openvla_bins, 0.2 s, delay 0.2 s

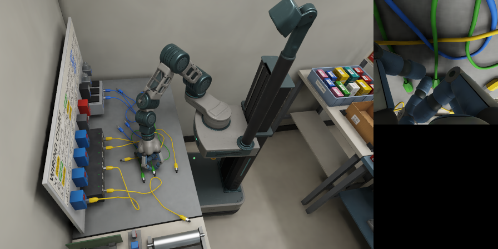R -170 201 1224, 4 88 47, 90 17 -40, 33, tips 0 -31 128, -24 0 98, 0 21 155, -21 0 155. Base. Camera 1916, 10 -63 -77

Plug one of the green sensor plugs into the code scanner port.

129 119 119 128 131 132 29 128 128 128 128 128 128 128 128 128 128 128 128 128 128 128
